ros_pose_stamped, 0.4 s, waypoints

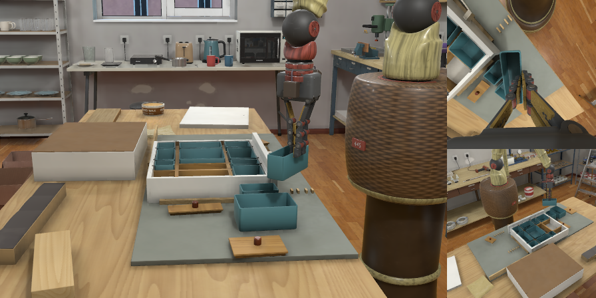R 515 173 183, -1 1 -100, -54 84 1, 2. Base. Camera 1141 1201 509, -38 -89 -27, -92 39 0
pose: {position: {x: 0.5149, y: 0.1729, z: 0.1830}, orientation: {x: 0.281, y: -0.960, z: -0.004, w: 0.003}}
gripper: {position: 0.0021}
base: {forward: 0.0000, left: 0.0000, turn_left: 0.000}

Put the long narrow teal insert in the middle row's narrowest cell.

pose: {position: {x: 0.5787, y: 0.0371, z: 0.1860}, orientation: {x: 0.074, y: -0.997, z: 0.001, w: 0.000}}
gripper: {position: 0.0001}
base: {forward: 0.0001, left: 0.0001, turn_left: 0.000}
